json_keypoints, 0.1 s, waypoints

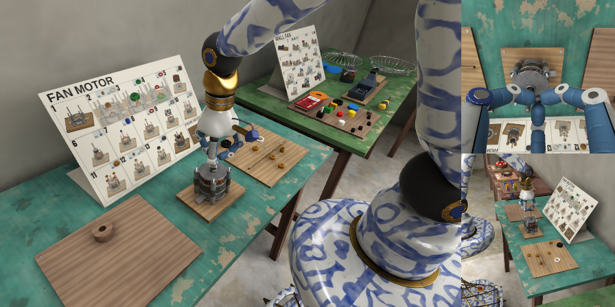R 435 148 146, 1 0 -100, 34 94 0, 9, tips 0 -12 132, 10 6 133, -11 6 132. Base. Camera 65 449 542, 58 -54 -62, -63 -77 8
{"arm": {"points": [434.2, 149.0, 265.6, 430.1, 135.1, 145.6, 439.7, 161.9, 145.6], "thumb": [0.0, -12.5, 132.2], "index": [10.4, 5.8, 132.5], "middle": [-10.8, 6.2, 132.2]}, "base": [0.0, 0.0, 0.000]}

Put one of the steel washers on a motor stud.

{"arm": {"points": [428.0, 156.7, 252.2, 424.8, 147.8, 132.2, 431.5, 166.7, 132.3], "thumb": [0.0, -7.4, 128.4], "index": [1.4, 0.8, 126.4], "middle": [-2.8, 1.2, 126.2]}, "base": [-0.6, 0.1, 0.000]}
